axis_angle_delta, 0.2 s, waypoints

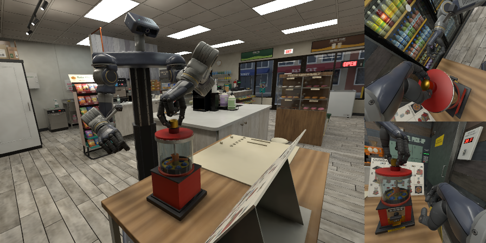R 537 -149 1086, 35 55 -76, 92 -6 38, 8, tips 17 31 106, 18 64 108, 7 43 74, -10 40 66, -21 39 59. L 614 -5 1190, 0 0 -100, 5 100 0, 24, tips 15 -26 124, 24 -64 125, 6 -65 125, -10 -43 56, -22 -42 51. Base. Camera 1130 -170 1314, -91 35 -22, 37 93 -4

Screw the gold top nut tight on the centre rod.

right position: 0.0 0.0 0.0; rotation: -0.95 0.04 0.32 0.1; gripper: 0.8; thumb: 0.1 0.0 0.0; index: 0.0 0.1 0.0; middle: 0.0 0.1 -0.1; ring: 0.0 0.0 0.0; little: 0.0 0.0 0.0
left position: -0.1 0.0 0.2; rotation: -0.01 0.04 -1.00 6.8; gripper: 0.9; thumb: 0.0 -0.5 -0.1; index: -0.1 0.4 -0.1; middle: 0.0 0.4 -0.1; ring: 0.0 0.1 0.1; little: 0.0 0.0 0.0
base: 0.0 0.0 0.0
